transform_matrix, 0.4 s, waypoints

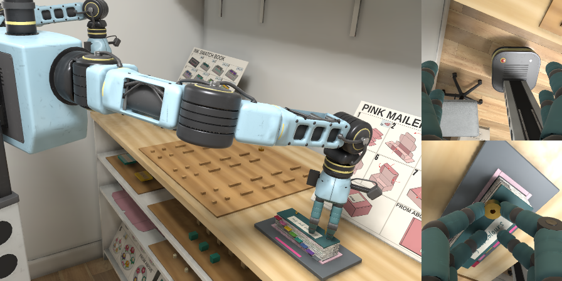R 329 -632 65, -3 8 -100, -96 -29 0, 11, tips 18 -13 131, 19 14 131, -19 14 130, -19 -13 130. L 416 222 237, 0 0 -100, 0 -100 0, 112, tips 19 66 131, 19 -66 131, -19 -66 131, -19 66 131. Base. Camera -401 -877 538, 74 56 -36, 62 -79 4
right matrix: 0.285 -0.958 -0.029 0.329 -0.954 -0.287 0.083 -0.632 -0.088 0.004 -0.996 0.065; gripper: 0.011; thumb: 0.018 -0.013 0.131; index: 0.019 0.014 0.131; middle: -0.019 0.014 0.130; ring: -0.019 -0.013 0.130
left matrix: 1.000 0.001 -0.003 0.416 0.001 -1.000 0.001 0.222 -0.003 -0.001 -1.000 0.237; gripper: 0.112; thumb: 0.019 0.066 0.131; index: 0.019 -0.066 0.131; middle: -0.019 -0.066 0.131; ring: -0.019 0.066 0.131
base: 0.000 0.000 0.000

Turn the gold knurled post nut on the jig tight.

right matrix: -0.177 -0.984 0.011 0.338 -0.980 0.178 0.089 -0.632 -0.089 0.005 -0.996 0.064; gripper: 0.009; thumb: 0.018 -0.012 0.131; index: 0.018 0.013 0.131; middle: -0.019 0.013 0.130
left matrix: 1.000 0.001 -0.002 0.415 0.001 -1.000 -0.001 0.222 -0.002 0.001 -1.000 0.237
base: 0.000 0.000 -0.001
